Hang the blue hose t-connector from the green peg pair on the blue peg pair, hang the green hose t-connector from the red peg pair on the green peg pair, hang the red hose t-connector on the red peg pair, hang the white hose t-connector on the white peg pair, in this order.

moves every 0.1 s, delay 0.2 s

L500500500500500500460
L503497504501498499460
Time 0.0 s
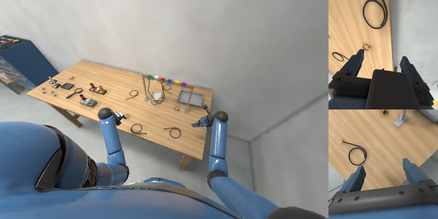C552 R565683358471587539583503556094e564651260 L416683356496595531438522425094e446655268 E512552

L507493509501494496460
L512488517502488493500
L517483525503484491500
L521479531503481488466
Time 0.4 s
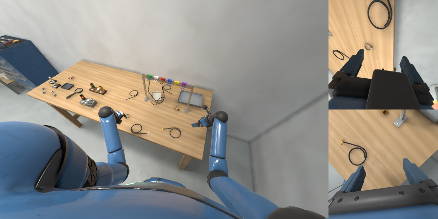C552 R565683358471587539583503556094e564651260 L419680360498595533447527419082e445655271 E512552

L523477535503478486500
L524476537503477486500
L525476537502477486500
L525476537502477485500
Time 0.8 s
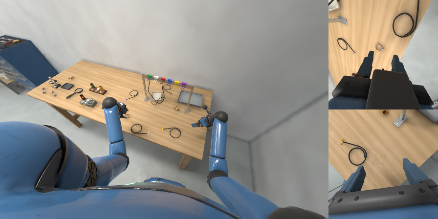C552 R565683358471587539583503556094e564651260 L428672373504593537477537410048e444652280 E512552

L525476538502477485500
L525476539501477485500
L525476539500477485500
L526477539500477485500
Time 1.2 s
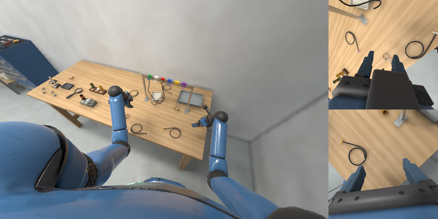C552 R565683358471587539583503556094e564651260 L440660392511590542523539411048e445644297 E512552

L526478539499478485500
L525477540499478485500
L525478540499478485500
L525479540498479486500
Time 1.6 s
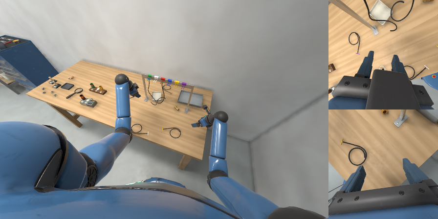C552 R565683358471587539583503556094e564651259 L450652407516588545555529422048e446637308 E512552

L525480540497479486500
L523481538498480487500
L520484534498483489500
L516487527498487492500
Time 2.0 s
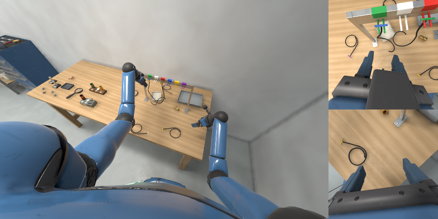C552 R565683358471587539583503556094e564651259 L463642427520586548584510447048e451621325 E512552

L511491518499491494500
L505495510500495497500
L501498504500498499500
hold
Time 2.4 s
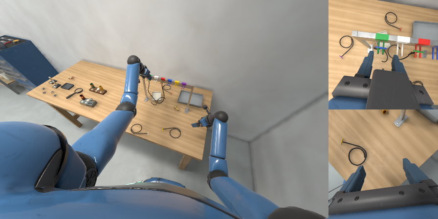C552 R565683358471587539583503556094e564651259 L468638436521585548591500459048e453612331 E512552

hold
L500500499
hold
L499505501
L498513505
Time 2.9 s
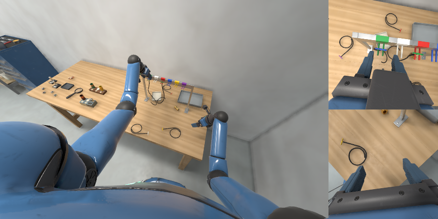C552 R565683358471587539583503556094e564651260 L468638436521585548592500460048e454611331 E512552

L499516508500501500500
L501515511
L502513511
L503509510
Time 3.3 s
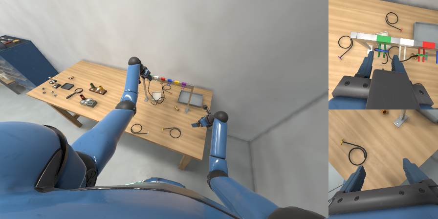C552 R565683358471587539583503556094e564651260 L468643438521585548591500459048e453610332 E512552

L503504507
hold
L500500500
L499500499500500500460
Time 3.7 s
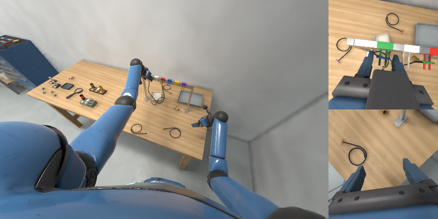C552 R565683358471587539583503556094e564651259 L469647443521585548591500459048e454604335 E512552

L499500500500500500460
L500500500500500500460
hold
L500499500500500500460
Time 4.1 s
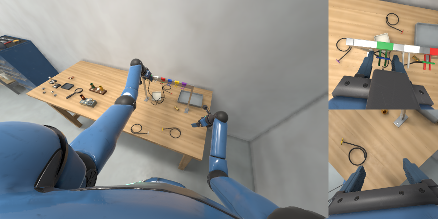C552 R565683358471587539583503556094e564651260 L469647443521585548591500459048e454604335 E512552

L500499500500500500490
L500499500500500500490
L500500499500500500490
hold
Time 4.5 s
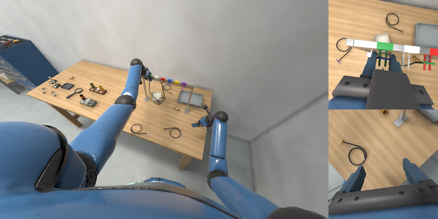C552 R565683358471587539583503556094e564651259 L469647443521585548591500459034e454604335 E512552

hold
hold
hold
hold
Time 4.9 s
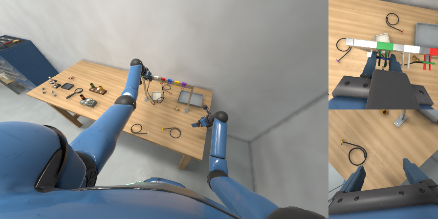C552 R565683358471587539583503556094e564651259 L469647443521585548591500459034e454604335 E512552

hold
hold
hold
L499492497
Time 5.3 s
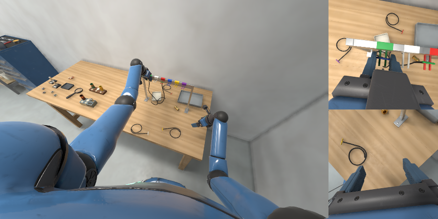C552 R565683358471587539583503556094e564651259 L469647443521585548591500459034e454604335 E512552

L497486492
L493488480
L489494466
L489497457
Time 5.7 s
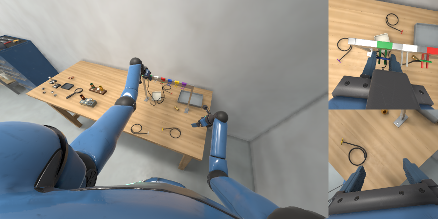C552 R565683358471587539583503556094e564651259 L468644441521585548591500459034e454606334 E512552

L494497453
L508498456500499500500
L524499462
L538500471499498500500
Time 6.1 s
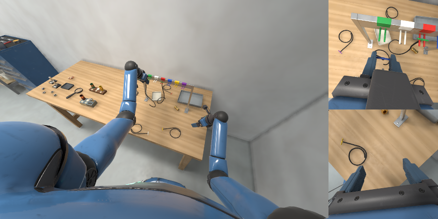C552 R565683358471587539583503556094e564651260 L465642422521585549591501460034e453628319 E512552

L546500479499498500500
L547501483499498500500
L546500484500498500500
L543500491500498499500
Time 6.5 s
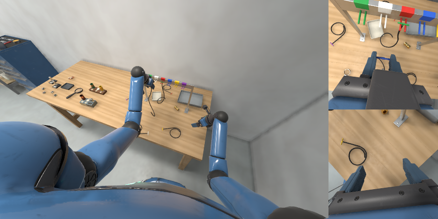C552 R565683358471587539583503556094e564651260 L479642411520585549592500462034e459633314 E512552

L540500501
L533501512
L525502519
L516502518
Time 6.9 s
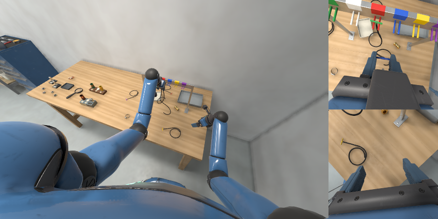C552 R565683358471587539583503556094e564651260 L498642408519585549593500465034e468632312 E512552

L510501513
L504499506
hold
hold
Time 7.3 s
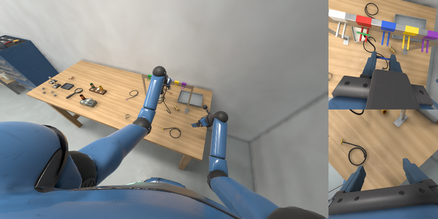C552 R565683358471587539583503556094e564651259 L506643414519585549593500464034e472627316 E512552

hold
L500500501
hold
hold
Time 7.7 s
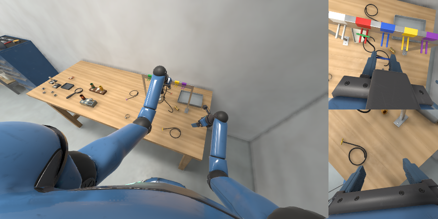C552 R565683358471587539583503556094e564651260 L506642415519585550593500464034e473626317 E512552

hold
hold
hold
hold
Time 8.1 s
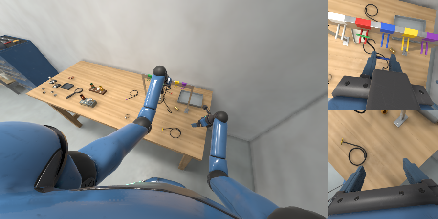C552 R565683358471587539583503556094e564651259 L506643415519585549593500464034e473626317 E512552

hold
hold
hold
hold
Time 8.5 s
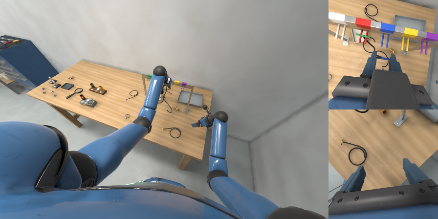C552 R565683358471587539583503556094e564651260 L506643415519585549593500464034e473626317 E512552

hold
hold
hold
hold
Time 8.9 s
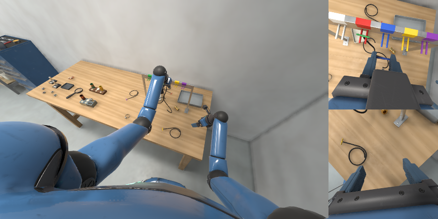C552 R565683358471587539583503556094e564651260 L506643415519585549593500464034e473626317 E512552

hold
hold
hold
L503501506
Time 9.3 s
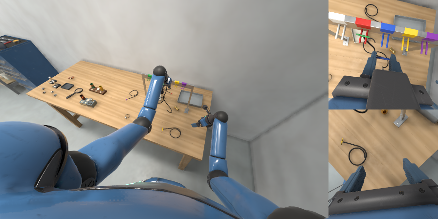C552 R565683358471587539583503556094e564651259 L506643415519585549593500464034e473626317 E512552

L505503514500501499500
L507503517
L507503518500501499500
L506504516
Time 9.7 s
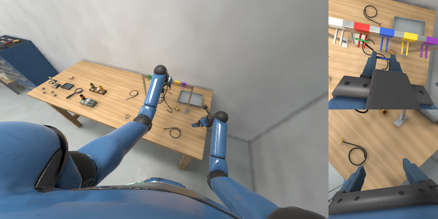C552 R565683358471587539583503556094e564651260 L508644419520585549593499464034e473624319 E512552

L504504514500500500500
L503505509
L502506504
hold
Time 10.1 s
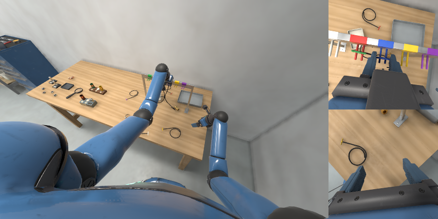C552 R565683358471587539583503556094e564651259 L510646426521585549593498463034e474618324 E512552

hold
hold
hold
hold
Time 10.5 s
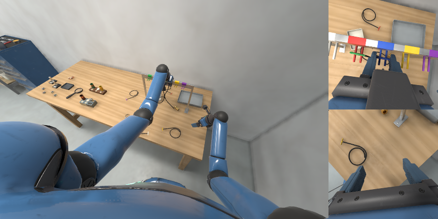C552 R565683358471587539583503556094e564651260 L511647427521585549593498463034e475617324 E512552

hold
hold
hold
hold
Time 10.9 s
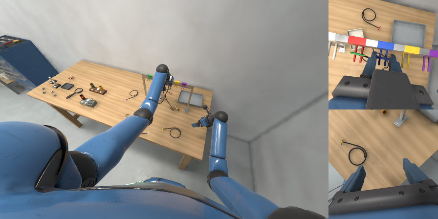C552 R565683358471587539583503556094e564651259 L511647427521585549593498463034e475617324 E512552

hold
L500500500500500500513
hold
hold
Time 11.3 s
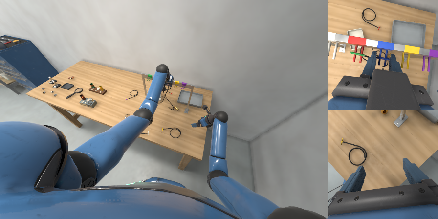C552 R565683358471587539583503556094e564651260 L511647427521585549593498463034e475617324 E512552

hold
hold
hold
L500499499
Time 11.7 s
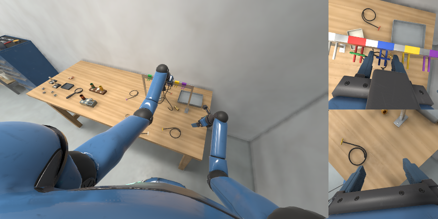C552 R565683358471587539583503556094e564651260 L511647427521585549593498463047e475617324 E512552

L498496495
L496493489
L493489483
L491487480
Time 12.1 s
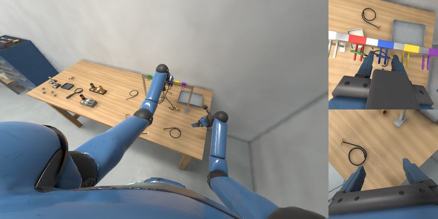C552 R565683358471587539583503556094e564651259 L510646425521585549593498463047e474617324 E512552

L483487485500501500500
L475490493500502501500
L472496504500502501500
L473500512500502501500
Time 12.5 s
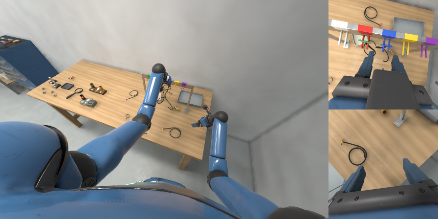C552 R565683358471587539583503556094e564651260 L503640418521585549592499462047e470624320 E512552

L480501512
L487500508500501500500
L493500504
hold
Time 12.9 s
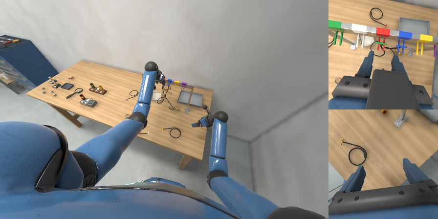C552 R565683358471587539583503556094e564651259 L495641422521585548592500460047e467623322 E512552

R500499499
hold
L500500501
L503504506500501500500
L505508512500502500500
